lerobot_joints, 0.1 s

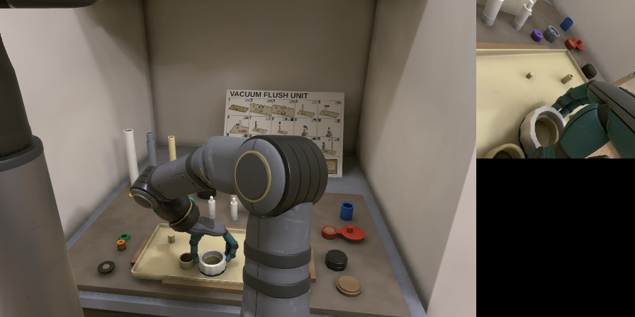R joints 28 14 75 117 -46 84 134, 362 130 51, 0 0 -100, 35 -94 0, 53, tips 13 7 104, 18 72 105, 4 72 105. Torso joints 373. Base. Camera -223 -5 541, 91 12 -40, 13 -99 0
{"j1.pos": 28.2, "j2.pos": 14.3, "j3.pos": 75.4, "j4.pos": 116.9, "j5.pos": -45.9, "j6.pos": 84.1, "j7.pos": 134.1, "grip.pos": 66, "thumb_x.pos": 13.1, "thumb_y.pos": 6.6, "thumb_z.pos": 104.5, "index_x.pos": 17.6, "index_y.pos": 72.0, "index_z.pos": 105.0, "middle_x.pos": 3.5, "middle_y.pos": 72.1, "middle_z.pos": 104.8, "t1.pos": 372.5, "forward.pos": 0.0, "left.pos": 0.0, "turn_left.pos": 0.0}

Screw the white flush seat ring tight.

{"j1.pos": 28.1, "j2.pos": 14.4, "j3.pos": 75.2, "j4.pos": 116.9, "j5.pos": -45.9, "j6.pos": 84.4, "j7.pos": 133.9, "grip.pos": 47, "thumb_x.pos": 13.3, "thumb_y.pos": 16.7, "thumb_z.pos": 104.1, "index_x.pos": 17.2, "index_y.pos": 66.1, "index_z.pos": 104.9, "middle_x.pos": 3.6, "middle_y.pos": 67.2, "middle_z.pos": 104.4, "t1.pos": 372.6, "forward.pos": -0.1, "left.pos": -0.1, "turn_left.pos": 0.0}
